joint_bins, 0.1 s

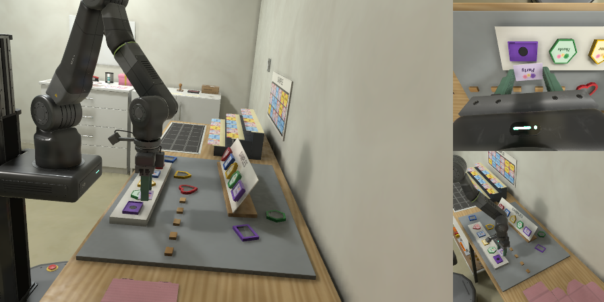R joints 28 37 98 1 45 -34, 419 -265 83, 1 0 -100, -9 100 0, 56. Torso joints 442. Base. Camera 597 -1148 487, 3 96 -29, 99 0 10

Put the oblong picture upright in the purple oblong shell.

131 129 130 129 126 127 121 128 128 128 128
